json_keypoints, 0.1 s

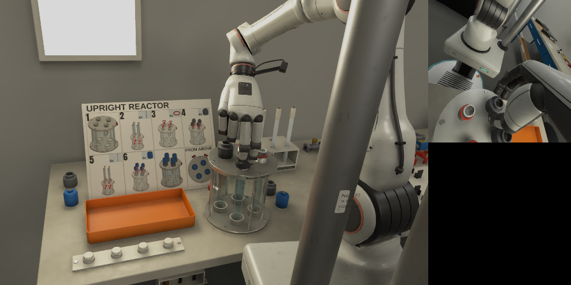R 397 144 237, 0 1 -100, -99 15 0, 47, tips 20 33 176, 34 101 178, 8 101 178, -14 59 83, -32 59 76. Base. Camera -405 374 642, 89 -16 -42, -15 -99 7
{"arm": {"points": [396.6, 143.5, 357.2, 430.1, 139.1, 237.3, 364.0, 149.1, 237.1], "thumb": [20.2, 32.7, 176.4], "index": [33.8, 101.1, 177.8], "middle": [8.4, 100.7, 177.9], "ring": [-13.8, 59.1, 82.9], "little": [-31.5, 58.9, 76.0]}, "base": [0.0, 0.0, 0.000]}

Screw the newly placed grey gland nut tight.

{"arm": {"points": [396.4, 146.0, 359.6, 429.3, 153.0, 239.7, 364.7, 137.6, 239.4], "thumb": [20.4, 32.3, 176.4], "index": [33.8, 99.6, 177.8], "middle": [9.2, 100.5, 177.8], "ring": [-13.9, 58.0, 86.9], "little": [-30.5, 56.9, 81.0]}, "base": [0.0, 0.1, 0.000]}
